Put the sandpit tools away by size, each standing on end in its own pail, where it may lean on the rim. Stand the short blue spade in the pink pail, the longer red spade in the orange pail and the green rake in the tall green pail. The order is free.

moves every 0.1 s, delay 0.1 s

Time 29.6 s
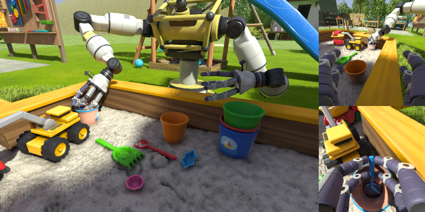C523 R378604496441563450437502578016t530479734i529520733m471521733r471480733e360483606 L566566476402515515514496599202t529617735i529383734m471383734r471617734e704598557

R502494502t500497500i500502500m500503500r500497500
R503493503i500502499
R504493503m500501500r500499500
R503494502t500498500i500503501m500501501r500499501
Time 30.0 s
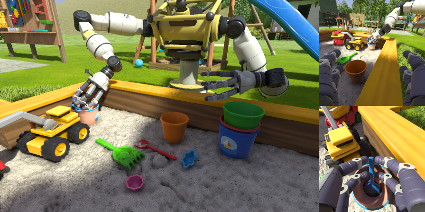C523 R380601497441563450437503577021t530476734i529522733m471523733r471477733e359481607 L566566476402515515514496599202t529617735i529383734m471383734r471617734e704598557

R501497501t500497500i500503501m500502501r500498501
Ri500503501m500503501r500497501
Ri500502501m500502501
Ri500502501m500502501r500498501
R502495502
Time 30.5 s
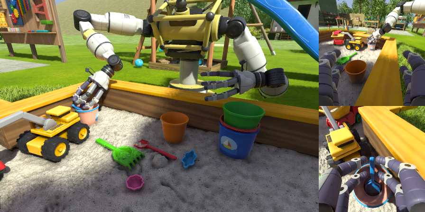C523 R380600497441563450437502577027t530473734i529526734m471526734r471474734e359481607 L566566476402515515514496599202t529617735i529383734m471383734r471617734e704598557

R507485506
R517477506500500499500
R529476501500500498500
R538482492499502495500
